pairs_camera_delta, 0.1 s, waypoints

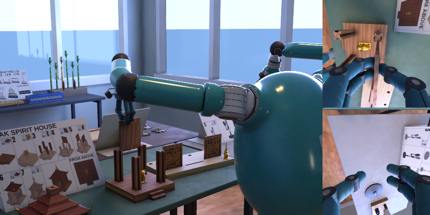R 509 -67 2032, -8 84 53, -62 -46 64, 35, tips 0 -26 146, 12 26 146, -12 25 146. L -144 54 1679, 5 98 18, -64 -11 76, 1, tips 0 10 145, 12 -8 146, -12 -8 147. Camera 638, -1 -98 -18

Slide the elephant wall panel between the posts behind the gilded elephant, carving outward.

R: position x=+0 y=+0 z=+0 rotation rx=-0.3 ry=+0.0 rz=+0.3 grip=+1 thumb thumb_x=+0 thumb_y=-1 thumb_z=+0 index index_x=+0 index_y=+1 index_z=+0 middle middle_x=+0 middle_y=-1 middle_z=+0 | L: position x=+0 y=+15 z=+3 rotation rx=+0.0 ry=-0.6 rz=+0.2 grip=-1 thumb thumb_x=+0 thumb_y=-15 thumb_z=-7 index index_x=+0 index_y=+10 index_z=-4 middle middle_x=+0 middle_y=+12 middle_z=-6
